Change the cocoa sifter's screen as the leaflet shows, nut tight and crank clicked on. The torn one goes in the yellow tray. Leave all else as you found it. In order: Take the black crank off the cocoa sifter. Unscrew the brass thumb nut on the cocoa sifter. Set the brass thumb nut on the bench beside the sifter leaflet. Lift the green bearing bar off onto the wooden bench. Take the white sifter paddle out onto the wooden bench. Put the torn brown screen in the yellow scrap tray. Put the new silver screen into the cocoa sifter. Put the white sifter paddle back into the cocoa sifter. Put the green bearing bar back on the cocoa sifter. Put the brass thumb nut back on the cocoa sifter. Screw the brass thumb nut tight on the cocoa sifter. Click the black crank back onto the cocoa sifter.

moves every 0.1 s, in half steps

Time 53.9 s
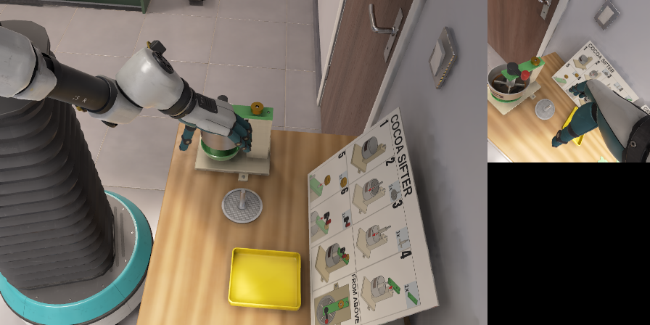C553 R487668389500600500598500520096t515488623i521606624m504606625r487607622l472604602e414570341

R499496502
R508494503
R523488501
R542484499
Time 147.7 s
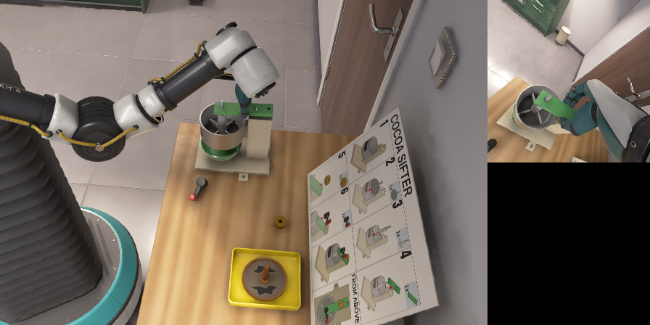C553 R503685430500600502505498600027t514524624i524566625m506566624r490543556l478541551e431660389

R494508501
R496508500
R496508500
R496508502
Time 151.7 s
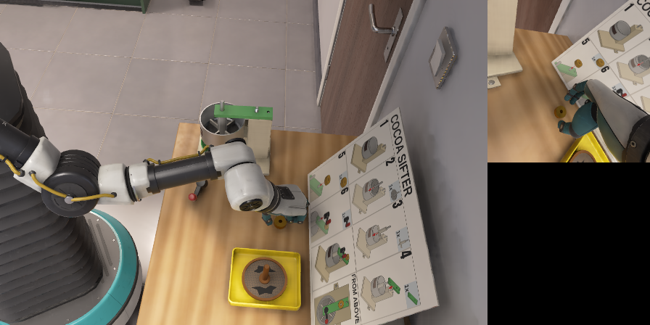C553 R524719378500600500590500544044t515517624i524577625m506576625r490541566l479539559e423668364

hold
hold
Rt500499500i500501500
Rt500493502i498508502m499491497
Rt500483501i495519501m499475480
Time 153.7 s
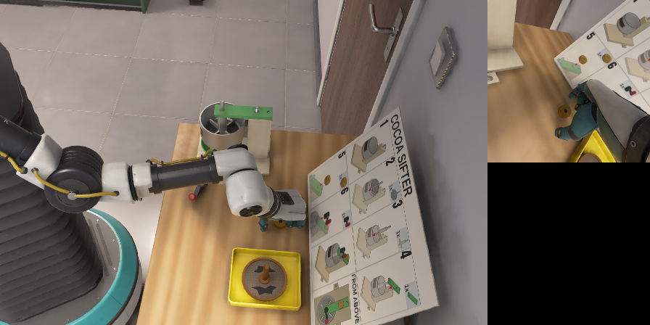C553 R525725378500600501590499544047t515504624i515590625m506543574r490541566l479539559e424668366

R498504500t500513500i500489500
Rt500505500i500489500
Rt500503500i500495500
Rt500502500i500497500
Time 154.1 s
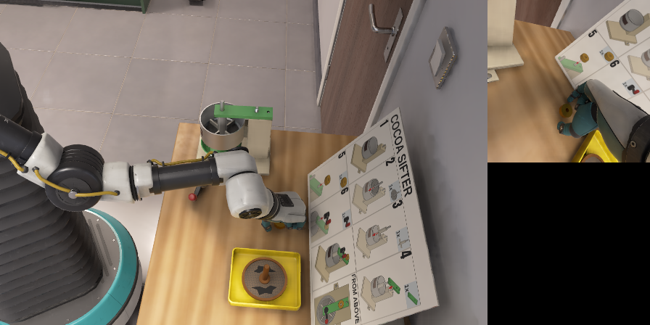C553 R525726378501600500590499544030t515515624i515578625m506543574r490541566l479539559e424668366

hold
Ri500495500
Rt500504500
Rt500511500i500488500
Rt500511500i500492500
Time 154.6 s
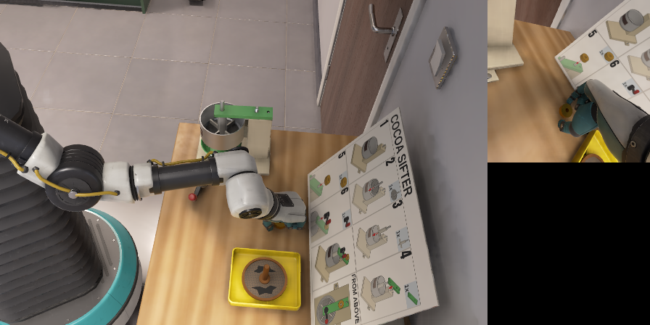C553 R525726378501600500590499544022t515521625i515571626m506543574r490541566l479539559e424668366

Rt500506500
Rt500501500i500497500
Rt501504499i501493499m500500499
Rt501510497i502487496m500500497r500500497l500500498
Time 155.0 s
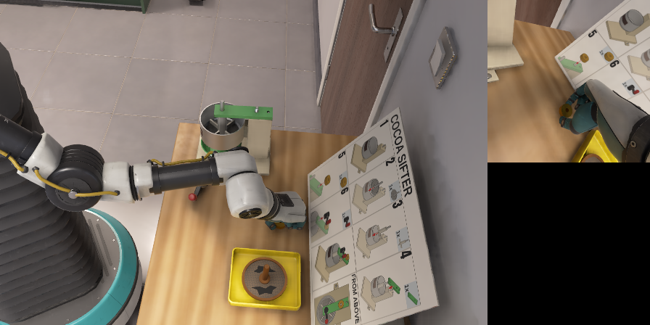C553 R525726378501600500590499544013t515526624i516565626m506543574r490541566l479539559e424668366

Rt501515496i502484495m500500497l501500497
R496486500t501515496m500500497r500500497
R496470500t502517496m500500497r500500497l501501497
R495448507m500500497
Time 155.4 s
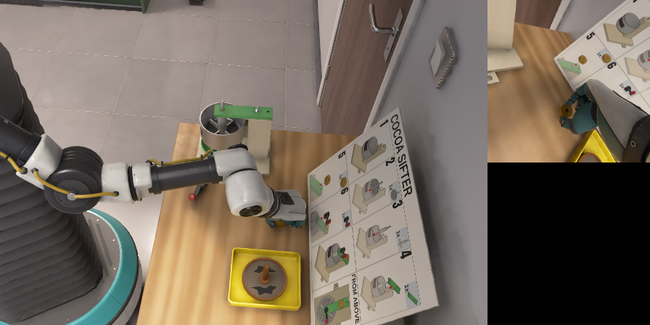C553 R525723378501600500590499544012t515527624i515564625m506543569r490541561l479540555e424668366

R492428517500496500500m500500497r500500497l500500498
R488418534500494500500t501516496m500500497r500501497l500500498
R484412552500492500500
R480412569500488500500m500500497r500501497l500501498
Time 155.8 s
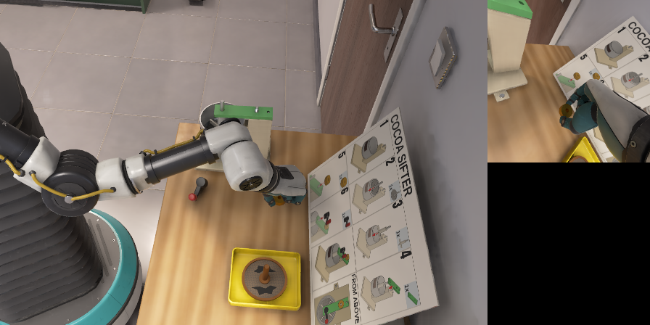C553 R523707385501600500588499547012t515527624i515564625m506543566r490541558l479540553e423669365

R477412577500486500500
R475418581500486500500
R474422584500486502500m500501498r500501499l500501499
R474426584500486502500
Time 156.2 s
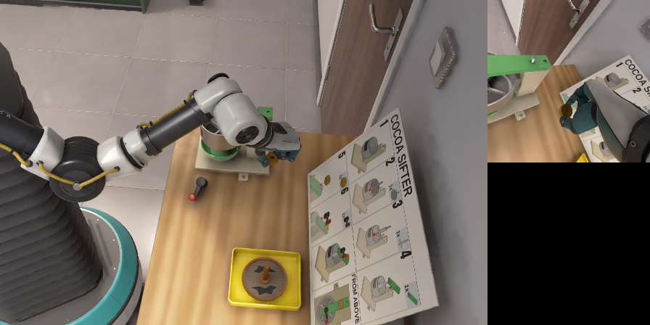C553 R518692401501600500583499556012t515527624i515564625m506544563r490542556l478541551e424669372

R474426586500486500500
R472432590500488500500
R472434592500488500500
R474444586500490500500
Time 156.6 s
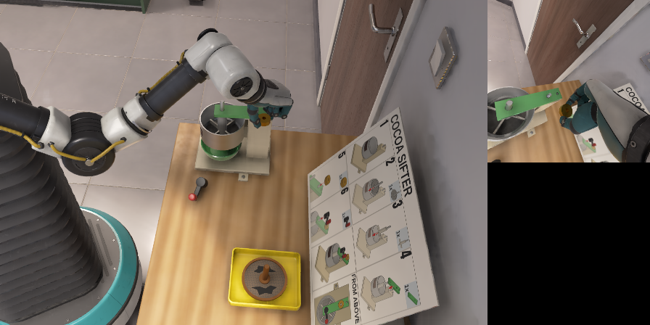C553 R513679419501600500578499563013t515527624i515564625m506544563r490542556l478542551e426667385

R477458577500492500500
R482484556
R490508533500496502500
R493518513
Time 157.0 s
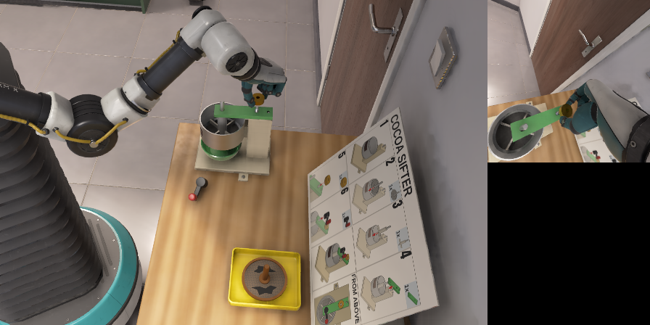C553 R510677429500600500576500565013t515527624i515564625m506544563r490542556l478542551e425665395

R496512502
hold
hold
hold
R496498502498500498500
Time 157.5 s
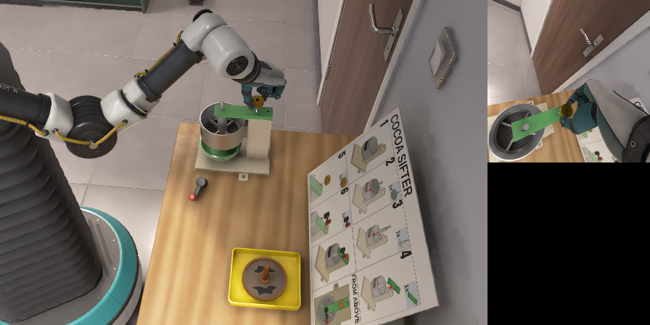C553 R510678429500600500576500565013t515527624i515564625m506544563r490542556l478542551e424666395

R496502502496500498500
R496506502494500499500
R498508502
R498508502
